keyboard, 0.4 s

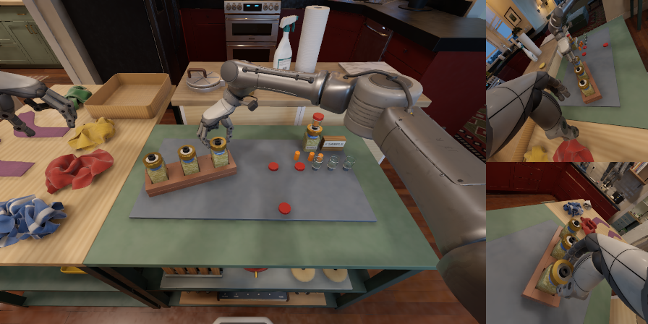R -87 452 537, 1 100 0, -97 1 -24, 50, tips 13 17 134, 26 84 135, 7 83 135, -11 44 67. L -477 298 409, 0 100 0, -85 0 -53, 67, tips 12 -9 134, 25 -93 136, 7 -93 135, -11 -43 71. Base. Head 0 46. Camera 603, 0 72 69, 100 0 0

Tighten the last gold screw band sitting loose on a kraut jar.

R> e33 x15 ring 0 1 -4
